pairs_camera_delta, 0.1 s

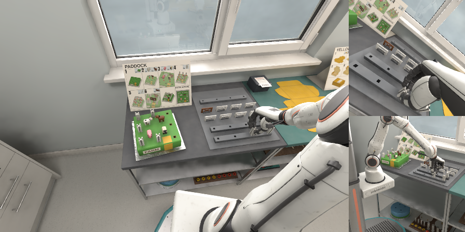R 442 71 816, 1 65 76, -15 -75 65, 20, tips 21 47 177, 34 89 178, 9 87 178, -14 57 93, -30 55 84. Base. Camera 744, 0 -65 -76

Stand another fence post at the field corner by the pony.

position x=+0 y=+0 z=+0 grip=-7 thumb thumb_x=+0 thumb_y=+2 thumb_z=+0 index index_x=+0 index_y=-5 index_z=+0 middle middle_x=+0 middle_y=-4 middle_z=+0 ring ring_x=+0 ring_y=+0 ring_z=+0 little little_x=+0 little_y=+0 little_z=+0 | base forward=+0 left=+0 turn_left=+0.0
